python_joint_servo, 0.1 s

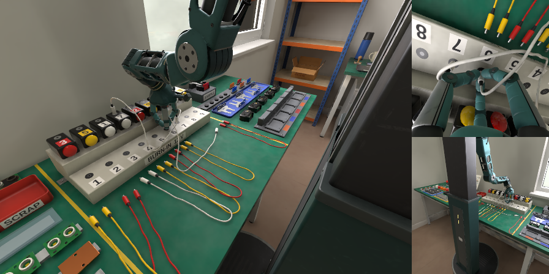R joints 5 13 70 -40 -88 -83, 437 -101 67, 0 0 -100, 15 99 0, 6, tips 0 -9 150, 10 6 150, -12 7 150. Torso joints 830. Base. Camera -43 304 442, 48 -66 -58, -80 -60 2
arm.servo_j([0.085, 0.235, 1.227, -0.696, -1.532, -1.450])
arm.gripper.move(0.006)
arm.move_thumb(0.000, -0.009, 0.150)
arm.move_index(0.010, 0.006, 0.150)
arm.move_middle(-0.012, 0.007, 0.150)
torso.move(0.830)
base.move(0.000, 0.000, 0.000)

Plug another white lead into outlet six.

arm.servo_j([0.086, 0.252, 1.153, -0.698, -1.490, -1.415])
arm.gripper.move(0.004)
arm.move_thumb(0.000, 0.008, 0.140)
arm.move_index(-0.012, -0.007, 0.134)
arm.move_middle(0.010, -0.006, 0.135)
